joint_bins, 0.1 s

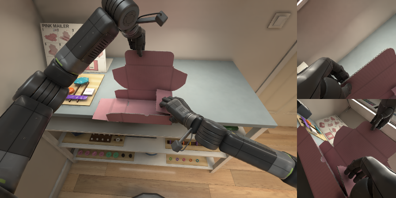R joints 38 46 -61 128 3 -49 45, 449 -65 945, 52 19 -83, 65 54 53, 55, tips 15 11 125, 21 83 125, 4 80 125, -12 76 122, -27 77 109. L joints 82 16 -51 85 42 -95 43, 592 54 1141, 10 -2 -100, -99 12 -10, 0, tips 17 -45 120, 21 -58 124, 5 -58 124, -12 -57 122, -28 -75 109. Torso joints 318. Base. Head 2 45. Camera 84 2 1410, 69 3 -72, 4 -100 0

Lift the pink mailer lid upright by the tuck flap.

128 128 128 128 128 128 128 143 128 128 128 128 128 128 128 128 128 128 128 128 128 128 128 128 128 128 128 128 128 128 0 128 126 127 128 129 128 128 129 127 128 128 128 128 129 128 128 128 128 128 128 128
